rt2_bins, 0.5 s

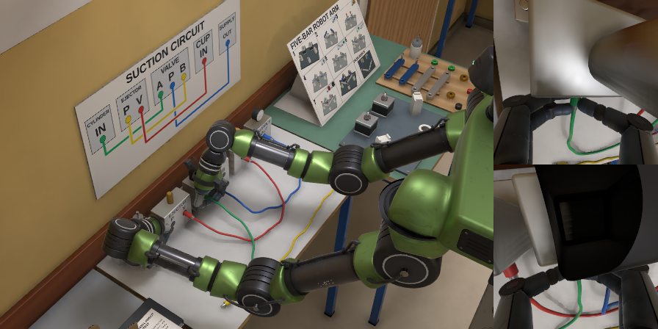R 691 48 44, 6 -16 -99, -6 -99 15, 5, tips 0 -10 127, 12 12 132, -12 11 130. L 691 271 44, 6 -26 -96, 4 -96 26, 5, tips 0 11 126, 12 -12 132, -12 -11 130. Base. Camera -97 996 1384, 41 -59 -70, -82 -57 0

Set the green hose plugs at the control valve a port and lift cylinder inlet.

0 129 128 128 128 128 128 254 128 131 126 128 125 126 128 125 127 129 128 127 128 128 128 255 128 124 124 128 131 125 128 131 126 128 128 128
